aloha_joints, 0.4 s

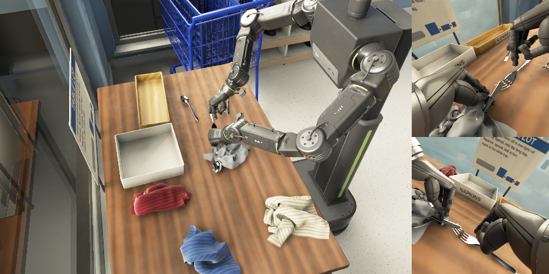R joints 52 47 -88 106 10 -46 94, 516 -116 865, 13 30 -94, 99 1 14, 0, tips 18 37 67, 14 41 105, 5 36 62, -9 34 55, -19 32 51. L joints 56 25 -87 78 57 -28 43, 539 -18 838, -16 -39 -91, -91 42 -1, 0, tips 14 -37 103, 22 -40 105, 4 -39 106, -11 -38 102, -23 -39 91. Torso joints 796. Base. Camera 789 919 1906, -14 -66 -74, -97 24 -3
[0.972, 0.444, -1.522, 1.365, 0.991, -0.490, 0.754, 0.00, 0.014, -0.037, 0.103, 0.022, -0.040, 0.105, 0.004, -0.039, 0.106, -0.011, -0.038, 0.102, -0.023, -0.039, 0.091, 0.911, 0.825, -1.542, 1.858, 0.173, -0.796, 1.642, 0.00, 0.018, 0.037, 0.067, 0.014, 0.041, 0.105, 0.005, 0.036, 0.062, -0.009, 0.034, 0.055, -0.019, 0.032, 0.051, 0.796, 0.000, 0.000, 0.000]

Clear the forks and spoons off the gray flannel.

[0.970, 0.442, -1.523, 1.361, 0.992, -0.488, 0.752, 0.00, 0.015, -0.051, 0.097, 0.016, -0.030, 0.100, 0.004, -0.032, 0.102, -0.011, -0.039, 0.102, -0.023, -0.039, 0.091, 0.906, 0.723, -1.587, 1.760, 0.117, -0.899, 1.628, 0.00, 0.018, 0.038, 0.068, 0.014, 0.041, 0.105, 0.005, 0.036, 0.063, -0.009, 0.034, 0.055, -0.019, 0.032, 0.050, 0.797, 0.000, 0.000, 0.000]
